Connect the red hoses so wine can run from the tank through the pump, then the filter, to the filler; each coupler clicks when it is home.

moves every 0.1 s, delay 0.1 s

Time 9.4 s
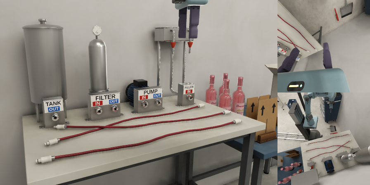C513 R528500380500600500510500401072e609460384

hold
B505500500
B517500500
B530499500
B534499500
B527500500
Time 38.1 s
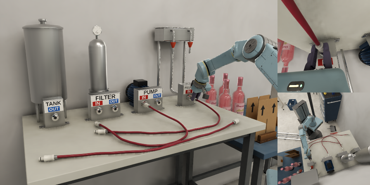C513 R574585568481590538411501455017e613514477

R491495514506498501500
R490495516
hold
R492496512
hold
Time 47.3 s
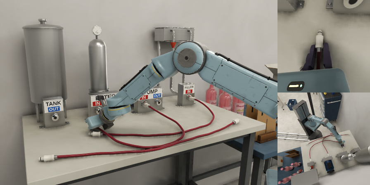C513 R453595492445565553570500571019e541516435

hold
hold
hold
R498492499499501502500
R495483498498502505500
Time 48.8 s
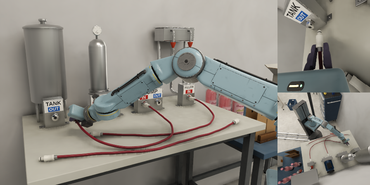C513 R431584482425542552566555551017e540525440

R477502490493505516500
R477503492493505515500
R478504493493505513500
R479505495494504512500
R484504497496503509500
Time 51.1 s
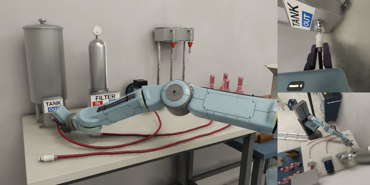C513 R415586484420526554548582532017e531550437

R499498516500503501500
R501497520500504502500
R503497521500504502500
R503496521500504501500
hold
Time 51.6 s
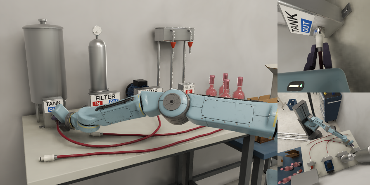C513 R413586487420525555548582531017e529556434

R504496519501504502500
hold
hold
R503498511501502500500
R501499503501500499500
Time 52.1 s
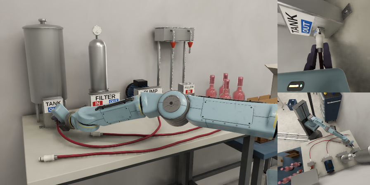C513 R413586487421525555548582531017e529556434

R500500499501499499500
R499500496500498500500
R499501496
hold
hold
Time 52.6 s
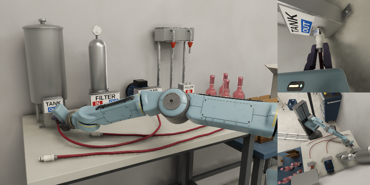C513 R413586487420526554548582532017e530555435

R500501496500499499519
hold
hold
R499499499
hold
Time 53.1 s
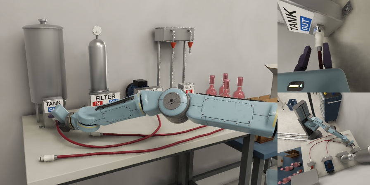C513 R413587486420527554549581532036e530554435

hold
R503497500
R511492500
R520483499e520462524
R526475496499500500500
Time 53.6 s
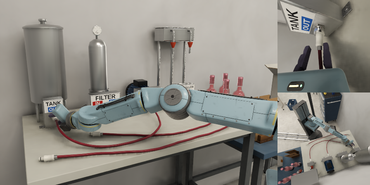C513 R416584485420527554549581533036e534544440

R525475494496500500500
R520483494490501498500
R515492495484501497500
R510498495482501497500
R509501496481501497500
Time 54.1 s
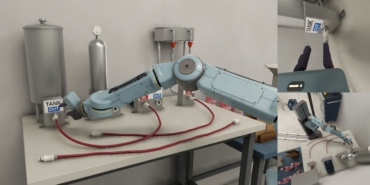C513 R427575482421537549551584518036e543527446

R507502496481501497500e507493505
R507501496482501497500e509499510
R507501496482501497500e510501511
R507501496481502497500e508502510
R508501496481504498500
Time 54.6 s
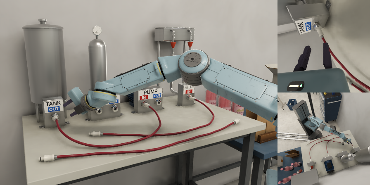C513 R431576480424556534555583487036e547525450

R508501495482505498500
R509500496483507498500
R509500496484509499500
R509500496485510500500
R509500496486511500500
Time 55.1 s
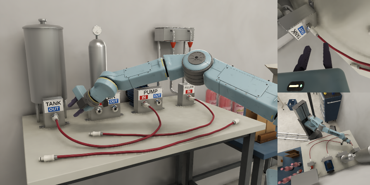C513 R436576478429567523552572454036e551525454

R509500496487512499500
R509500496487513499500
R509500497488514499500
R511502497488514499500
R511503495487513499500
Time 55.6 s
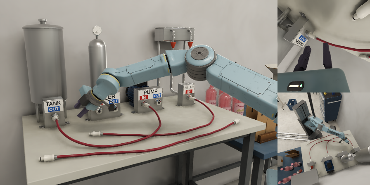C513 R441576476435573523538556427036e553520453

R512505495486512498500
R513506495486512497500
R514507495486511496500
R514508494486511496500
R514510493486511496500e506503507
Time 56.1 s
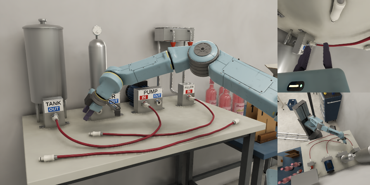C513 R448579473443581516521533408036e555518454

R515509493486510496500
R515509494486510496500
R513508494487510496500
R510508494489508497500
R508505497492505498500
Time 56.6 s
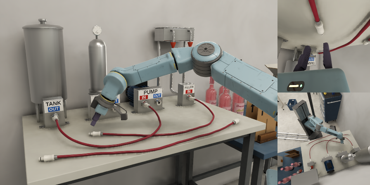C513 R455584469451587505503507400036e559519458

R505503498495503498500
hold
R500501499499501500500
hold
hold
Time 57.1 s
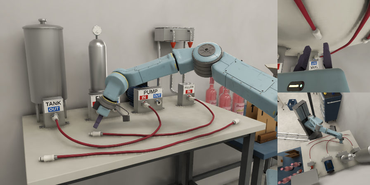C513 R457585468453588501498500400036e560519459

hold
R501507501
R501515500500499500500
R501519500
R501517501
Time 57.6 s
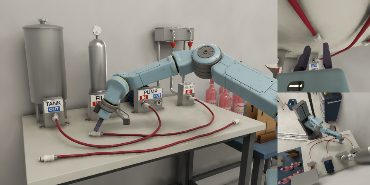C513 R457590468453588500499500400036e559522459

R501514502
R500511502
R500506502
hold
hold
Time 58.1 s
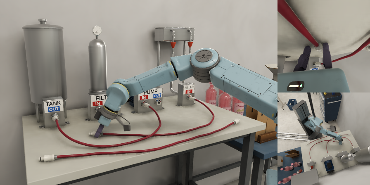C513 R458595469453588500499500400036e559524460

R500499500500500500464
hold
hold
hold
hold
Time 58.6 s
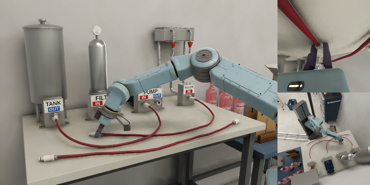C513 R458595469453588500499500400018e559524460

hold
hold
hold
R501492502500501500500
R503482506500504500500
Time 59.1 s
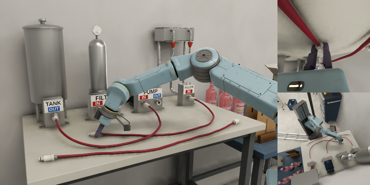C513 R458594470453588501498500400017e559524460

R508473515500508500500
R513471523499512500500
R515475525499516501500e514482501
R515482522499517501500
R514489521499517500500
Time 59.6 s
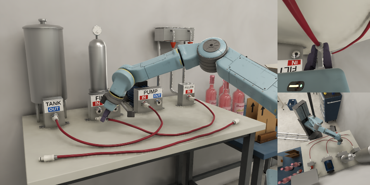C513 R464581480453588511474498403017e565514460

R514493520499518500500
R514496518499518501500
R515496518499517501500
R515495519499517500500
R515495518498518500500
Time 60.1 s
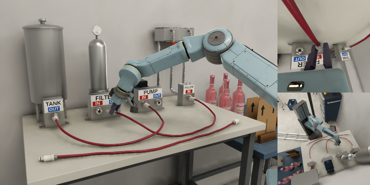C513 R472578491458587524444496417017e568507457

R514495517498518500500
R515496518499517500500
R514496521499517501500
R513496524499517501500e501501501
R510497528499515500500e498507504
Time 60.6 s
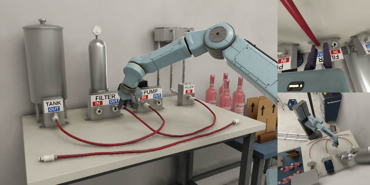C513 R480575502466588534420492441017e569504455

R507499530499514500500e495511505
R503500524499510500500
R502499518500506500500
R501499510500503500500
R501499505500502500500
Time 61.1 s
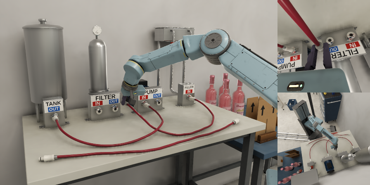C513 R482575514472588539411492455017e567509457

hold
hold
hold
R496505499
R492510498
R489514497500500501500
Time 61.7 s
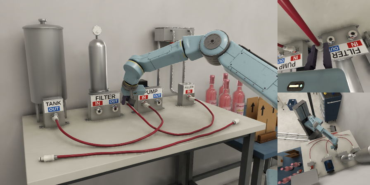C513 R481576514472588539411492455017e565511457

R489513497
R489513497
R490514497
R492510499501501500500
R495506500
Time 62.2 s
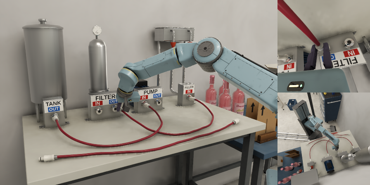C513 R476584512472588539411491455017e560517457

R496503502
R497500504
R497500506
R496500507
R496500510501499500500
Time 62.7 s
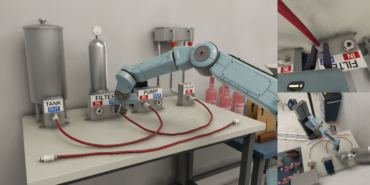C513 R474585514472587540411492456017e557520457

R495498513502499500500
R495497517504499501500
R495496519505498501500
R495495521506497502500
R495494522
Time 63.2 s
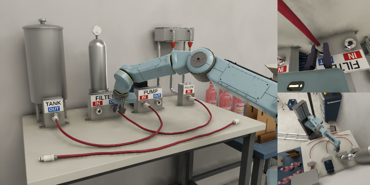C513 R472585518472587540412493454017e555525457

R496494520506498502500
hold
hold
R498496512504500502500
R499499504501502502500
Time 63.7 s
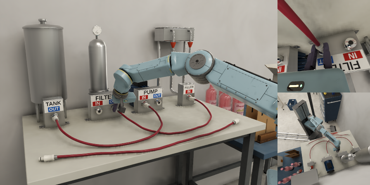C513 R471585518472588539412493454017e555525457

R500500499499502502500
R501501496498502501500
R502501496498502500500
hold
hold
R502501496499502499519
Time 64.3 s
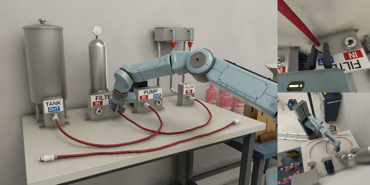C513 R471585518471587539411491455017e555524457

hold
R501500498499501500500
hold
R501496498
R502486494
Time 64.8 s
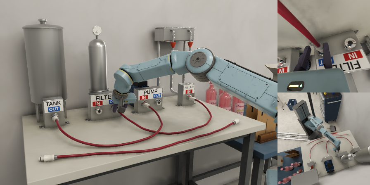C513 R472584516472588538410491457036e556523457

R503476487500499500500
R505470477500497500500e515469494
R500476468500492500500
R489489462501486500500
R479499457501482501500
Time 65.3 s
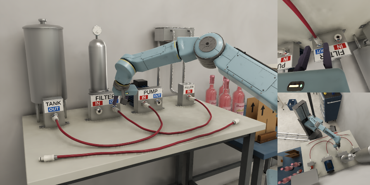C513 R471573502468588535416491446036e561510453

R477502457501481501500
R478502458502481501500
R478502458502481501500e496500497
R478502457501481501500
R478503459501482501500
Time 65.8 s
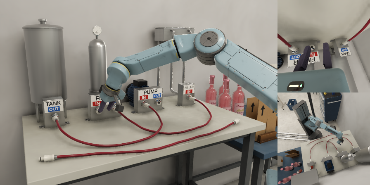C513 R458574479455586524441492419036e558508450

R477503457501481502500
R478503457501481502500
R479502458501482501500
R478502457501481501500
R479503458501481501500e486514495
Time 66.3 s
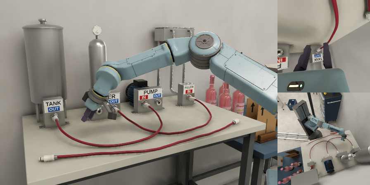C513 R446575455447585508474493404036e552512446

R479504458501482501500e485515494
R478505457502482502500e483516492
R478508457502482503500
R479513459502483504500
R481516460502484504500
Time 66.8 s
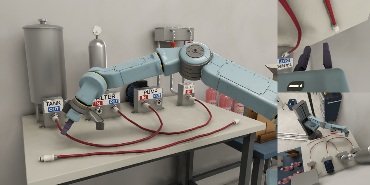C513 R434579432444582492509496400036e542521442

R484515467502487504500
R489511478502491503500
R494507488501494502500
R497503495
R499502498
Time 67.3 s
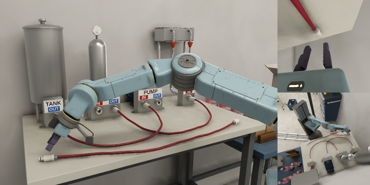C513 R428585421442580485525500403036e537528438

hold
hold
hold
R500507501
R500515501500499500500
